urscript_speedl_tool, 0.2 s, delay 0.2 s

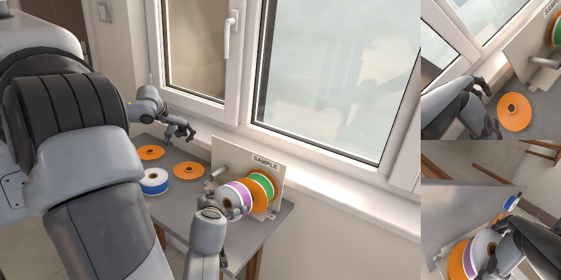R 59 569 635, 67 24 70, -73 38 57, 96, tips 17 -12 122, 28 99 125, 6 102 124, -17 95 121. L -108 556 960, -1 100 -1, -80 -1 -59, 30, tips 17 -14 109, 27 -78 109, 6 -44 75, -13 -41 66. Camera 684, 1 49 87, 100 -2 0

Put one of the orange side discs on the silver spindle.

speedl(in_tool([0.000, -0.062, 0.007, 0.05, -0.36, -0.15]), a=5) # right
rq_move(42) # right
set_thumb([0.000, 0.000, 0.000]) # right
set_index([0.000, 0.000, 0.000]) # right
set_middle([0.000, 0.000, 0.000]) # right
set_ring([0.000, 0.000, 0.000]) # right
speedl(in_tool([0.026, -0.030, 0.160, -0.01, -0.02, 0.04]), a=5) # left
rq_move(175) # left
set_thumb([0.000, 0.000, 0.000]) # left
set_index([0.000, 0.000, 0.000]) # left
set_middle([0.000, 0.000, 0.000]) # left
set_ring([0.000, 0.000, 0.000]) # left
